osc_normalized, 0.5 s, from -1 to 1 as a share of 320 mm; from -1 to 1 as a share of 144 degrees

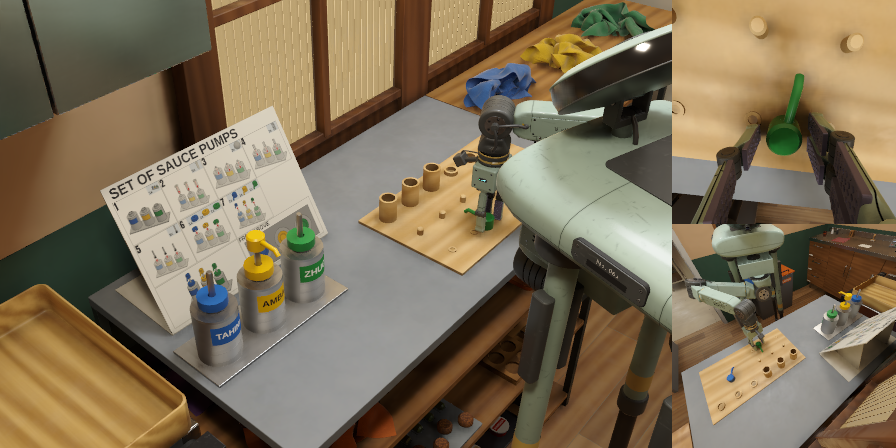R 540 -123 32, 0 0 -100, 42 -91 0, 49. Base. Camera -474 836 1042, 69 -40 -60, -51 -86 -3

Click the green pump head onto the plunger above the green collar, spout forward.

[0.000, 0.001, -0.001, 0.002, -0.001, 0.000, 0.62, 0.000, 0.000, 0.000]
